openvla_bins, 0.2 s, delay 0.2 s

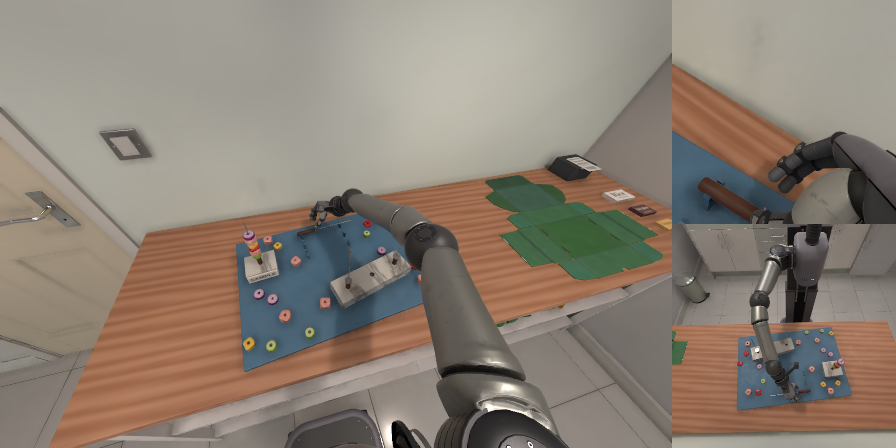R -75 -8 796, -47 72 51, -34 -68 66, 25, tips 13 20 105, 20 58 105, 5 59 105, -8 34 56. Base. Camera 636, 0 -70 -72

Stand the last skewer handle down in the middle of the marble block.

128 128 128 128 128 128 81 128 128 128 128 128 128 128 128 128 128 128 128 128 128 128
